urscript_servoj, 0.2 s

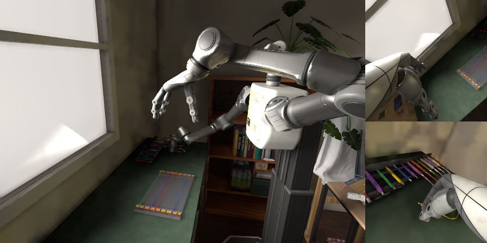R joints 11 50 -37 101 7 -82 123, 572 -471 34, 26 8 -96, 26 -97 -1, 0, tips 18 43 123, 19 58 124, 7 48 68, -11 46 60. L joints 55 112 -26 130 109 -65 27, 482 380 548, 0 1 -100, -94 34 0, 104, tips 9 10 133, 25 -112 135, 6 -113 135, -11 -113 131. Torso joints 828. Base. Camera 451 1007 718, 2 -96 -29, -100 -3 2
servoj([0.1956, 0.8734, -0.6439, 1.7638, 0.1178, -1.4349, 2.1417]) # right
rq_move(255) # right
set_thumb([0.018, 0.043, 0.123]) # right
set_index([0.019, 0.058, 0.124]) # right
set_middle([0.007, 0.048, 0.068]) # right
set_ring([-0.011, 0.046, 0.060]) # right
servoj([0.9667, 1.9490, -0.4577, 2.2739, 1.8940, -1.1328, 0.4699]) # left
rq_move(0) # left
set_thumb([0.009, 0.010, 0.133]) # left
set_index([0.025, -0.112, 0.135]) # left
set_middle([0.006, -0.113, 0.135]) # left
set_ring([-0.011, -0.113, 0.131]) # left
set_torso([0.828])
set_base([0.000, 0.000, 0.0000])

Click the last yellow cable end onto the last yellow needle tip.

servoj([0.3017, 0.7453, -0.6234, 1.5884, 0.1150, -1.5961, 2.2579]) # right
set_thumb([0.019, 0.053, 0.118]) # right
set_index([0.022, 0.049, 0.119]) # right
set_ring([-0.011, 0.046, 0.061]) # right
servoj([0.9650, 1.9517, -0.4595, 2.2756, 1.8946, -1.1281, 0.4690]) # left
set_torso([0.829])
set_base([0.000, 0.000, 0.0002])
